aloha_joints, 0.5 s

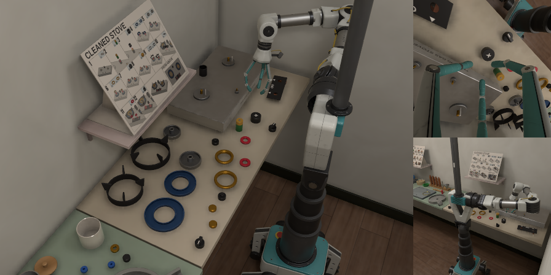R joints 36 102 -35 119 -71 79 112, 340 -364 149, 2 21 -98, 3 98 21, 48, tips 0 -31 200, 26 15 199, -26 15 199. Torso joints 372. Base. Camera 27 1229 1434, 23 -67 -70, -94 -33 0
[0.622, 1.785, -0.608, 2.082, -1.233, 1.383, 1.958, 0.28, 0.000, -0.031, 0.200, 0.026, 0.015, 0.199, -0.026, 0.015, 0.199, 0.372, 0.000, 0.000, 0.000]

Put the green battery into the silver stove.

[0.864, 1.509, -0.834, 2.110, -1.386, 1.483, 1.916, 0.28, 0.000, -0.031, 0.200, 0.026, 0.016, 0.200, -0.026, 0.016, 0.200, 0.372, 0.000, 0.000, 0.000]
